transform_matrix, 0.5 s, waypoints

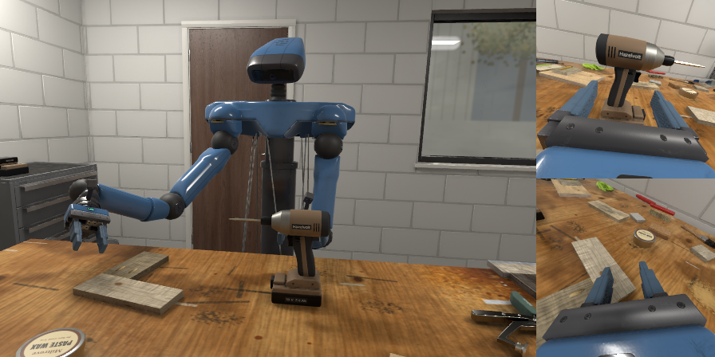R 765 -372 967, 72 56 -40, 69 -64 34, 47. L 674 128 981, 100 -1 8, 0 -100 -3, 94. Camera 1478 138 1260, -98 -12 -16, -12 99 2
right matrix: 0.071 0.686 0.724 0.765 0.522 -0.644 0.559 -0.372 0.850 0.339 -0.404 0.967; gripper: 0.047
left matrix: -0.081 -0.004 0.997 0.674 -0.030 -1.000 -0.007 0.128 0.996 -0.030 0.081 0.981; gripper: 0.094

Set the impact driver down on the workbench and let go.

right matrix: 0.071 0.686 0.724 0.766 0.522 -0.644 0.559 -0.372 0.850 0.338 -0.404 0.966
left matrix: -0.082 -0.002 0.997 0.668 -0.030 -1.000 -0.005 0.128 0.996 -0.031 0.082 0.980
